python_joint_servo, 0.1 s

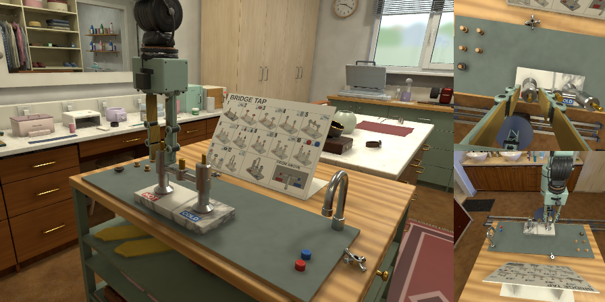R joints 6 43 102 0 35 -6, 806 -86 1010, 0 0 -100, 0 -100 0, 49. Torso joints 233. Camera 323 -681 1257, 75 59 -30, 63 -78 4
arm.servo_j([0.109, 0.747, 1.782, -0.002, 0.614, -0.104])
arm.gripper.move(0.049)
torso.move(0.233)

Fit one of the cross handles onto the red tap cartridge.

arm.servo_j([0.109, 0.737, 1.782, -0.002, 0.624, -0.104])
